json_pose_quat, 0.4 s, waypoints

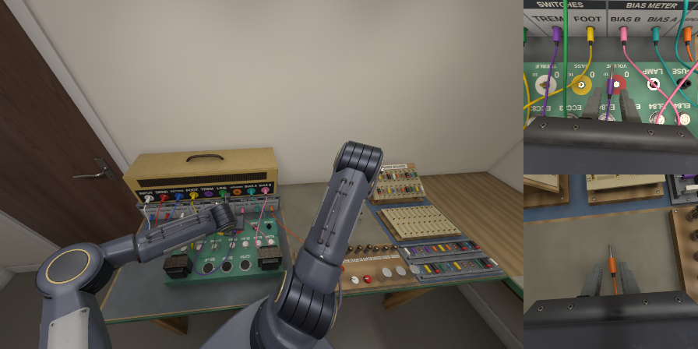R 140 -728 64, -31 -43 -85, -82 58 0, 28. L 426 -227 115, 33 -28 -90, -65 -76 0, 28. Base. Head -40 41. Camera 37 -57 759, 58 -48 -66, -64 -77 0
{"right": {"position": [0.140, -0.728, 0.064], "rotation": [0.244, 0.442, -0.854, 0.126], "gripper": 0.028}, "left": {"position": [0.426, -0.227, 0.115], "rotation": [0.075, 0.915, -0.336, 0.208], "gripper": 0.028}, "base": [0.000, 0.000, 0.000], "head": [-0.698, 0.715]}

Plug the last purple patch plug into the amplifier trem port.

{"left": {"position": [0.430, -0.230, 0.066], "rotation": [0.065, 0.920, -0.347, 0.172]}}
